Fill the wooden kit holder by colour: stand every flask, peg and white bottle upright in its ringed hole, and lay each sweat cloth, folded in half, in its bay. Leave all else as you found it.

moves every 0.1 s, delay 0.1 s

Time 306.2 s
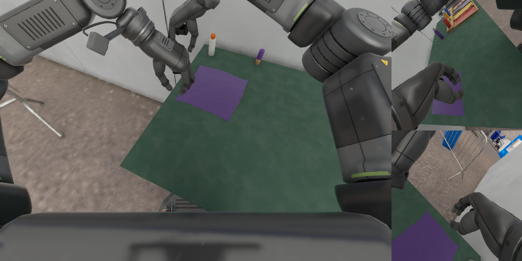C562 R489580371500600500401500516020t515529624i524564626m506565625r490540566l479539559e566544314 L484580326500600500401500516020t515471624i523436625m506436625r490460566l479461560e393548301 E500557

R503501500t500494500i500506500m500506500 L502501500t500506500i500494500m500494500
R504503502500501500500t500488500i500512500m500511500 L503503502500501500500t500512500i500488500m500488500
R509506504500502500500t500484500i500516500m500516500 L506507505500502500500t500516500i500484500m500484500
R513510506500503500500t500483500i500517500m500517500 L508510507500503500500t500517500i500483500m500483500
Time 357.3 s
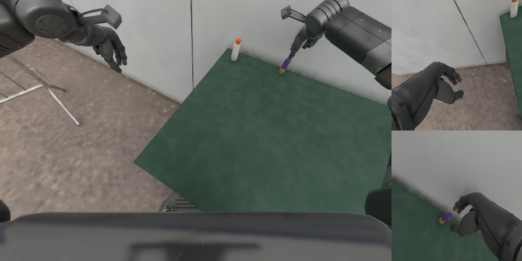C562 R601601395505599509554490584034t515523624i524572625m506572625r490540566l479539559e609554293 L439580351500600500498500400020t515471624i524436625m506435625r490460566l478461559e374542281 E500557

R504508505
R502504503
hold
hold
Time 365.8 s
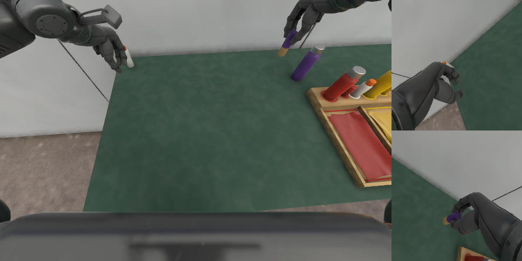C562 R571567365500599511498489599016t515530624i524562625m506561625r490543556l478542551e620543280 L439580351500600500498500400020t515471624i524436625m506435625r490460566l478461559e372542279 E500557

B501498461
B500499473
B500499484
hold
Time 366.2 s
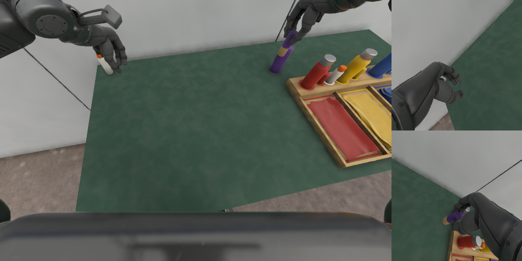C562 R571567365500599511498489599016t515530624i524562625m506561625r490543556l478542551e621543279 L439580351500600500498500400020t515471624i524436625m506435625r490460566l478461559e373542281 E500557

hold
hold
hold
hold
L498499501t500505500i500495500m500496500
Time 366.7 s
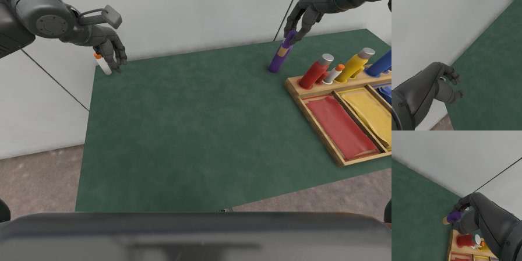C562 R571567365500599511498489599016t515530624i524562625m506561625r490543556l478542551e622543278 L439580351500600500498500400020t515471624i524436625m506435625r490460566l478461559e374542282 E500557

L496500503t500510500i500490500m500490500
L492501507500499500500t500512500i500488500m500488500
L488502511500498500500
L483504516500497500500
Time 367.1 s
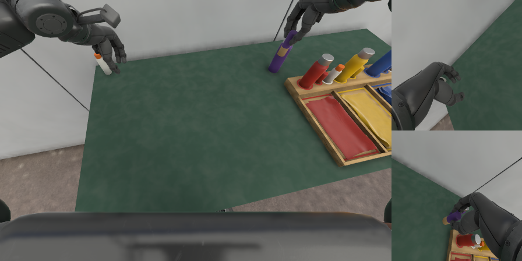C562 R571567365500599511498489599016t515530624i524562625m506561625r490543556l478542551e622543278 L438580353500600500499500400037t515479625i524427625m506427625r490460566l478461559e374543281 E500557

L479504520500497500500
L476505523501497500500
L475505525501497500500
L474506525500496500500
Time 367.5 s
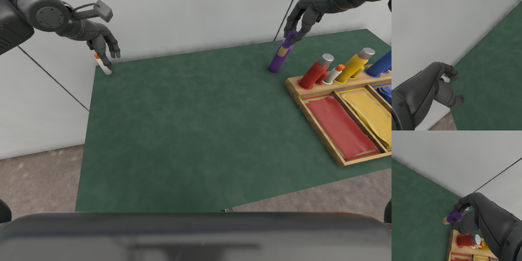C562 R571567365500599511498489599016t515530624i524562625m506561625r490543556l478542551e622543278 L428583362500600500504500400045t515483624i524423625m506423625r490460566l478461559e374545282 E500557

L474505525500496500500
L473506525501496501500
L473506526501497501500
L473506526501497500500e506500508
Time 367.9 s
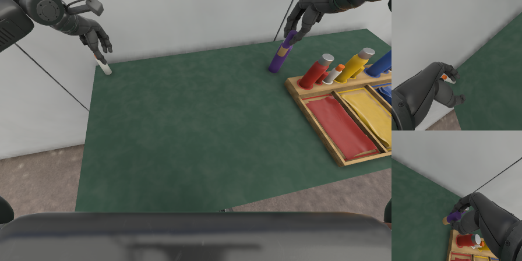C562 R571567365500599511498489599016t515530624i524562625m506561625r490543556l478542551e622543278 L419585372500600499508499400045t515483624i524423625m506423625r490460566l478461559e375546284 E500557

L474505525501496500500
L474505525501496500500
L475506525501496500500
L474506526501496501500
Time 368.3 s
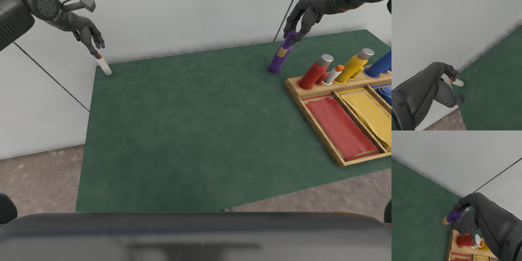C562 R571568365500599511498489599016t515530624i524562625m506561625r490543556l478542551e622544278 L408588384501600500513500401045t515483624i524423625m506423625r490460566l478461559e378547288 E500557

L474507525501497501500
L477509523500497500500
L480511520
L485511515
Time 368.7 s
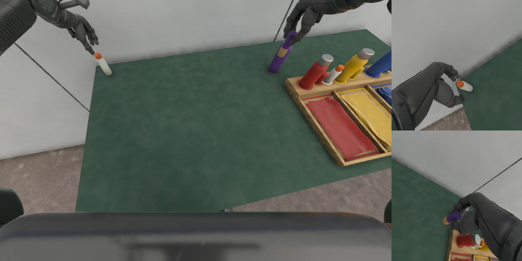C562 R571568365500599511498489599016t515530624i524562625m506561625r490543556l478542551e622543278 L397592395500600499518499402045t515483624i524423625m506423625r490460566l478461559e384549294 E500557

L489511511
L493508507
L496504503
L498500501
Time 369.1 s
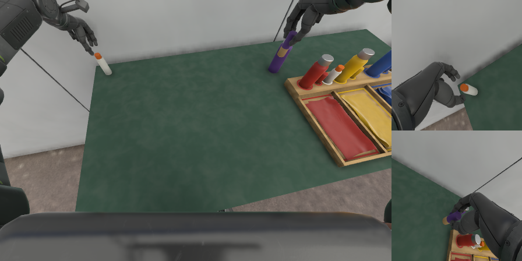C562 R571568365500599511498489599016t515530624i524562625m506561625r490543556l478542551e622543278 L392597400500600499519499402045t515483624i524423625m506423625r490460566l478461559e389551298 E500557

hold
L501499499
hold
hold
L501501499
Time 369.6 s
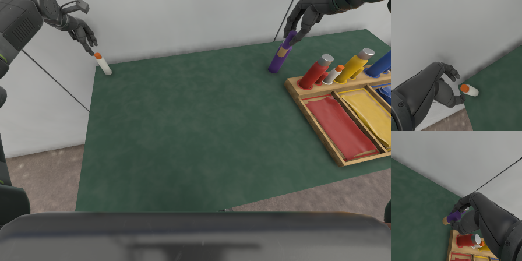C562 R571568365500599511498489599016t515530624i524562625m506561625r490543556l478542551e622543278 L391598401500600500519500402045t515483624i524423625m506423625r490460566l478461559e389551299 E500557

L502504499
L503509500
L503513500
L502516500
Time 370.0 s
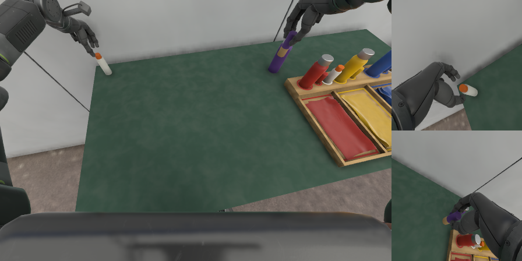C562 R571568365500599511498489599016t515530624i524562625m506561625r490543556l478542551e622543278 L392601401500600500519499402045t515483624i524423625m506423625r490460566l478461559e390553299 E500557

L501516499
L500516498e500504500
L499515499
L499511499
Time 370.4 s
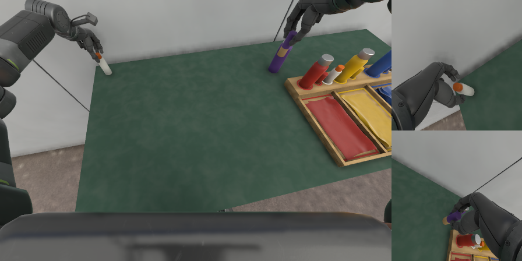C562 R571567365500599511498489599016t515530624i524562625m506561625r490543556l478542551e622543278 L393607401500600500519500402045t515483624i524423625m506423625r490460566l478461559e390555299 E500557

L501507499
hold
hold
hold
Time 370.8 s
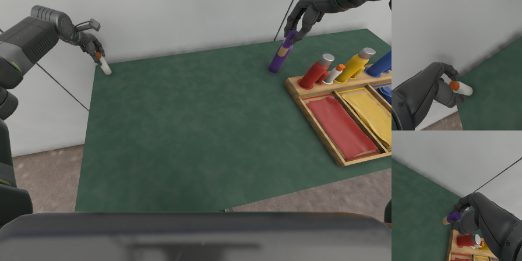C562 R571567365500599511498489599016t515530624i524562625m506561625r490543556l478542551e622543278 L393611401500600500519500402045t515483624i524423625m506423625r490460566l478461559e390556299 E500557

Lt500494500i500505500m500505500
hold
Lt500494500i500505500
Lt500495500i500505500m500504500
Lt500496500i500505500m500504500
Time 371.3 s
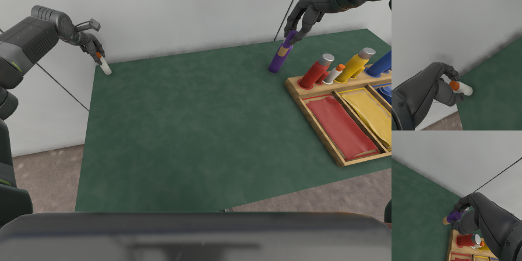C562 R571567365500599511498489599016t515530624i524562625m506561625r490543556l478542551e622543278 L392611401500600500519500402035t515478625i524428625m506427625r490460566l478461559e390556299 E500557

Lt500496500i500505500m500504500
Lt500495500i500505500m500504500
Lt500500499i500505500m500505500
Lt500499500i500501500m501500500
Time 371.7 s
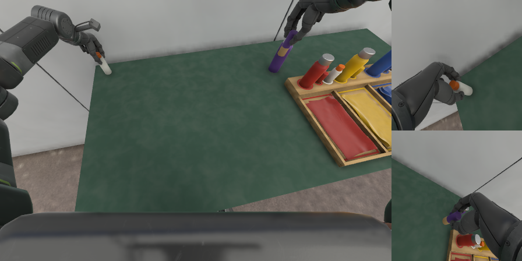C562 R571567365500599511498489599016t515530624i524562625m506561625r490543556l478542551e622543278 L392611401500600500519500402027t515474625i524434626m506431625r490460566l478461559e390556299 E500557

Lt501489497i499504498m500503498r500500499
Lt502478494i498507497m500507497r500500497l501500497
Lt502472491i498512496m499512496
Lt502475492r500500497
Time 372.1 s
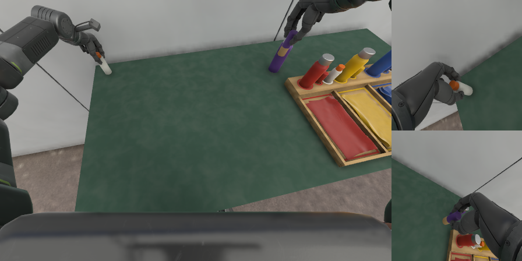C562 R571567365500599511498489599016t515530624i524562625m506561625r490543556l478542551e622543278 L392611401500600500519500402025t515473624i524435625m506432625r490460565l479461559e390556299 E500557

Lm500512496r500500497l501499498
Ll501499498
Lm500512495r500500497l500500498
Lr500500497l500500498
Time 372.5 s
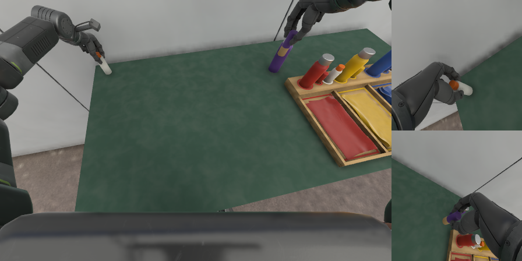C562 R571567365500599511498489599016t515530624i524562625m506561625r490543556l478542551e622543278 L392611401500600500519500402023t515472624i524435625m506432625r490460561l479460555e390556299 E500557

L500497499
L500494499r500499497l500499498
L500488498
L501481497
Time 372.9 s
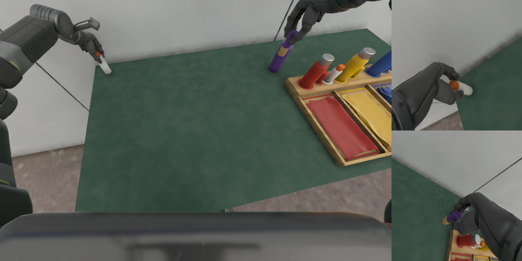C562 R571567365500599511498489599016t515530624i524562625m506561625r490543556l478542551e622543278 L392610401500600500519500402023t515472624i524435625m506432625r490460558l479460553e390556299 E500557

L503473496r500499499l500499499
L506466494
L512465491
L519467488r500498499
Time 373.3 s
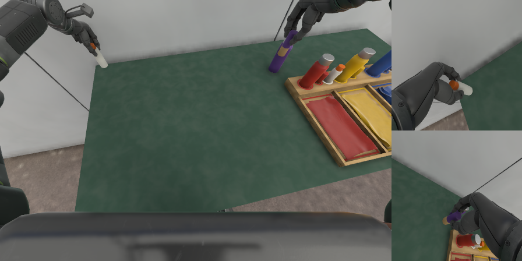C562 R571567365500599511498489599016t515530624i524562625m506561625r490543556l478542551e622543278 L394598399500600500519500402023t515472624i524435625m506432625r490459557l478459551e388552297 E500557

L526473485
L529479484e494488493
L532484483
L532485482
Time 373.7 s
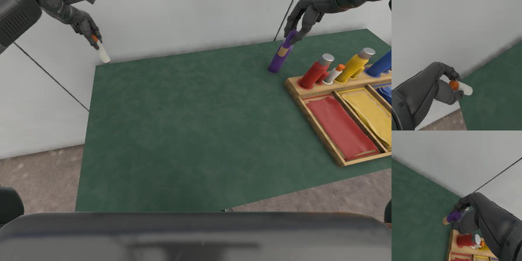C562 R571567365500599511498489599016t515530624i524562625m506561625r490543556l478542551e622543278 L405588394500600500519500402023t515472624i524435625m506432625r490457556l478459551e385547295 E500557

L532486482
L533485483
L533486483
L533486482
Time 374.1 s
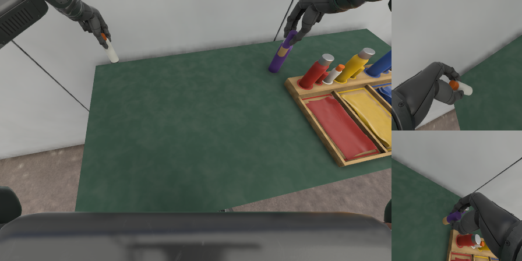C562 R571567365500599511498489599016t515530624i524562625m506561625r490543556l478542551e622543278 L418583386500600500519500402023t515472624i524435625m506432625r490457556l478459551e384544293 E500557

L533485482e505490504
L532485482e505489503
L532486482
L532486483
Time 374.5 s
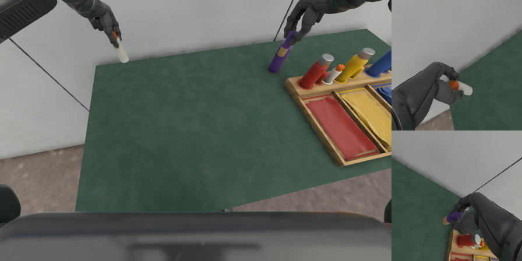C562 R571568365500599511498489599016t515530624i524562625m506561625r490543556l478542551e622544278 L432578379500600500519500402023t515472624i524435625m506432625r490457556l478459551e385541294 E500557

L533487483
L532486483
L532486482
L532485482e514487509
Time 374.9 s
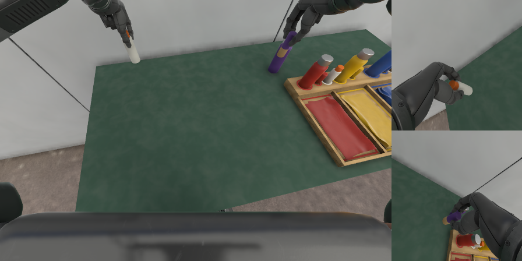C562 R571568365500599511498489599016t515530624i524562625m506561625r490543556l478542551e622544278 L447572371500600500519500402023t515472624i524435625m506432625r490457556l478459551e390537298 E500557

L533485482
L532486482
L529487484
L523489487
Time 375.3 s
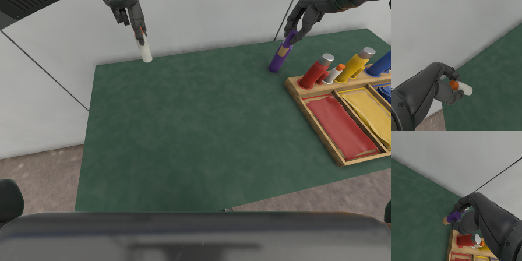C562 R571567365500599511498489599016t515530624i524562625m506561625r490543556l478542551e621543278 L459566364500600500519500402023t515472624i524435625m506432625r490457556l478459551e395533301 E500557

L517491490
L510494493
L505497496
hold
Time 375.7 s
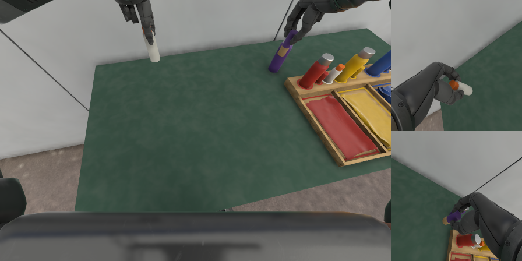C562 R571567365500599511498489599016t515530624i524562625m506561625r490543556l478542551e621543278 L466563361500600500519500402023t515472624i524435625m506432625r490457556l478459551e399530303 E500557

hold
L499499498
hold
B500499500
B501496500
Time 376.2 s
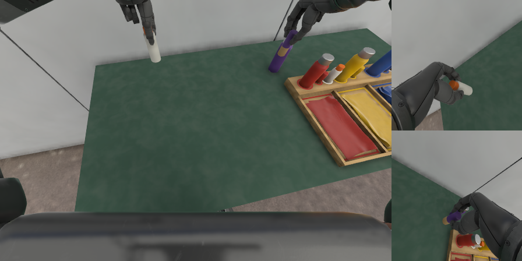C562 R571567365500599511498489599016t515530624i524562625m506561625r490543556l478542551e621543278 L466563361500600500519500402023t515472624i524435625m506432625r490457556l478459551e400530303 E500557

B502491500
B502486500
B503481500
L502498499 B504476500
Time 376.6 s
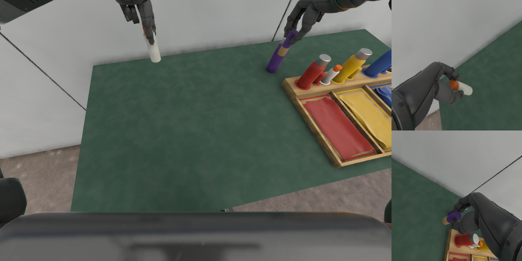C562 R571567365500599511498489599016t515530624i524562625m506561625r490543556l478542551e621543278 L466564361500600500519500402023t515472624i524435625m506432625r490457556l478459551e399530303 E500557

B504472500
B505468500
B506464500
B507460500
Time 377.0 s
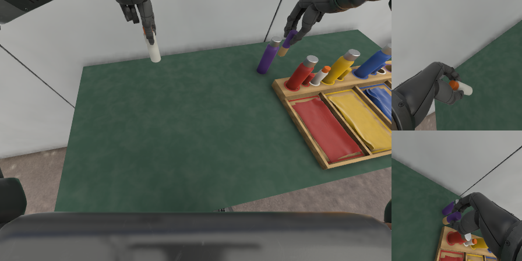C562 R571567365500599511498489599016t515530624i524562625m506561625r490543556l478542551e620543278 L466563361500600500519500402023t515472624i524435625m506432625r490457556l478459551e398530303 E500557

B507456499
B508452499
B508449500
B509446500
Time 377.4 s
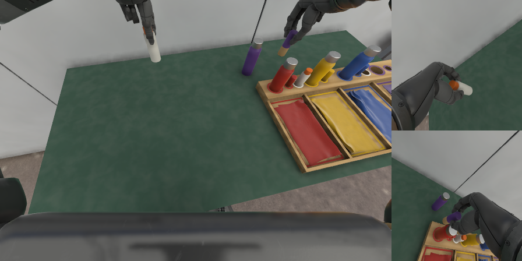C562 R571567365500599511498489599016t515530624i524562625m506561625r490543556l478542551e619543277 L466563361500600500519500402023t515472624i524435625m506432625r490457556l478459551e397530303 E500557

B509444500
B510440500
B510438500
B511435500
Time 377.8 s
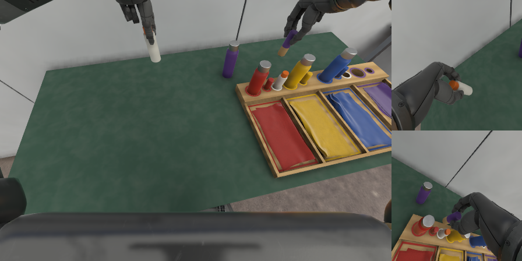C562 R571567365500599511498489599016t515530624i524562625m506561625r490543556l478542551e622543278 L466563361500600500519500402023t515472624i524435625m506432625r490457556l478459551e400530304 E500557

B511434500
B511434500
B511431500
B511432500
